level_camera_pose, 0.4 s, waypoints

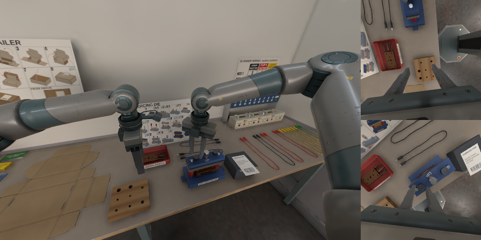R 74 406 398, 0 100 0, 88 0 -48, 36. L -155 379 327, 0 100 0, 29 0 -96, 76. Base. Camera 1377, 0 50 86, 100 0 0
R518602350500600500588500452036 L461595332500600500529500404076 B500500500

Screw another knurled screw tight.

R523598351500600500585500553036
